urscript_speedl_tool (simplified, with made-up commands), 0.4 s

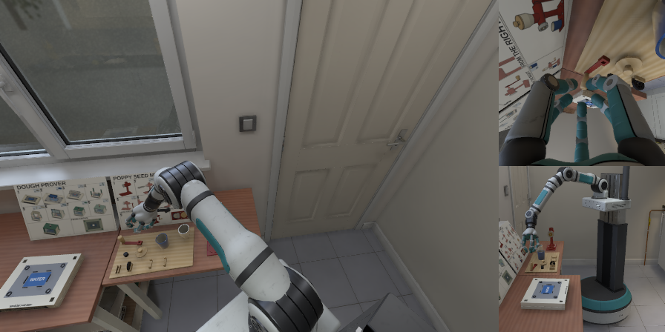R -529 873 556, -61 79 -10, -29 -34 -90, 33, tips 0 -25 147, 23 -8 147, 15 20 146, -14 20 146, -23 -8 146. Base. Camera 1731, 0 67 74, 100 0 0

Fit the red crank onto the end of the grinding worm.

speedl(in_tool([-0.026, 0.052, 0.064, -0.07, 0.05, -0.34]), a=5)
rq_move(194)
set_thumb([0.000, -0.006, 0.002])
set_index([0.007, -0.001, 0.001])
set_middle([0.002, 0.004, 0.000])
set_ring([-0.005, 0.004, 0.000])
set_little([-0.007, -0.002, 0.000])
set_base([0.000, 0.000, 0.000])
